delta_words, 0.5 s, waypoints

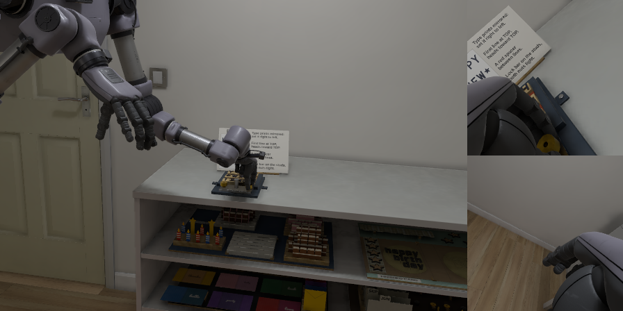R -204 213 892, 0 100 0, 90 0 -43, 96, tips 15 -12 123, 26 105 124, 5 106 125, -16 106 122, -40 102 103. L 72 522 1554, 3 100 8, -29 9 -95, 15, tips 16 -32 123, 22 -62 125, 5 -62 124, -12 -42 57, -27 -39 52. Base. Camera 558, 1 26 97, 100 -4 0

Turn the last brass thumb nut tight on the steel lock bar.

R right 0 L up 1 cw 17 close 15t504464483i498521491m500516493r500500500l500499499 B500500500
